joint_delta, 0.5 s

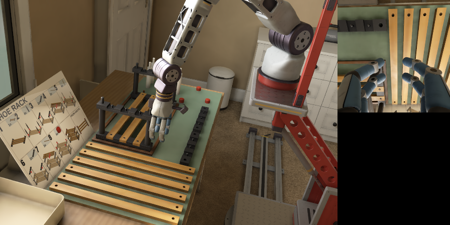R joints -42 51 107 -1 21 -47, 565 355 150, 0 0 -100, -1 100 0, 36, tips 18 -26 147, 18 26 147, -18 26 146, -18 -26 146. Torso joints 573. Base. Camera 327 1425 855, 17 -86 -49, -96 -25 11

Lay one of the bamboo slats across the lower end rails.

R501606457499435500499t500499501i500500500m500500500r500500500
